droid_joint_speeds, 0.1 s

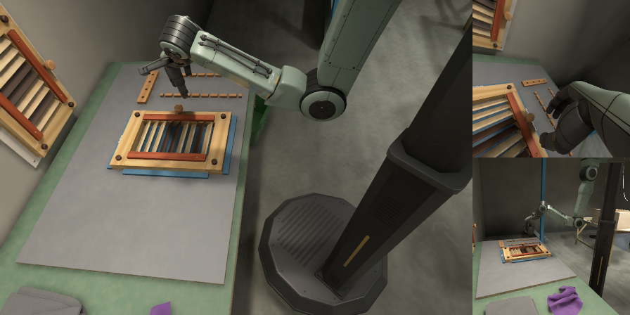R joints -35 3 116 -31 -94 46, 519 190 192, 3 -2 -100, 94 -34 4, 42, tips 19 26 149, 31 87 150, 8 86 150, -13 48 80. Torso joints 772. Base. Camera -122 488 746, 48 -34 -81, -68 -72 -10

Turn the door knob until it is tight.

done
